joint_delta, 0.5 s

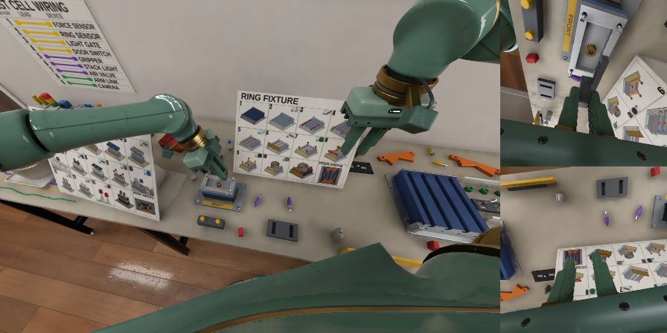R joints 136 73 -110 136 -108 116 -139, 308 -292 295, 0 0 -100, 30 95 0, 24. L joints 94 22 -100 94 127 -72 -27, 427 -11 145, -18 -39 -90, 92 -39 -2, 14. Torso joints 372. Base. Camera 127 -19 551, 59 -15 -80, -25 -97 0

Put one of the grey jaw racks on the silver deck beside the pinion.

L483504502500487505476486 B500500500
